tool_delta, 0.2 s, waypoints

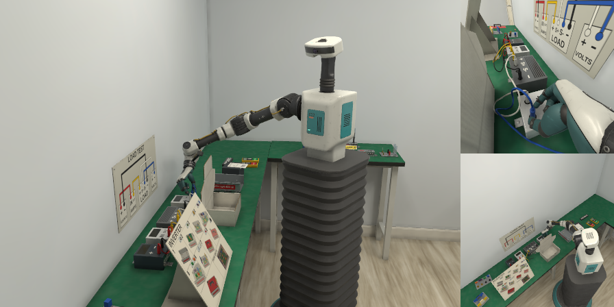R -212 834 2021, 37 83 -41, -72 -2 -69, 9, tips 15 29 124, 17 64 126, 7 43 72, -10 41 62, -22 39 56. Base. Camera 920, 0 30 96, 100 1 0

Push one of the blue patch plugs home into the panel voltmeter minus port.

R500500500500500500499t500500500i499500499m499500502r500500503l500500502 B500500500
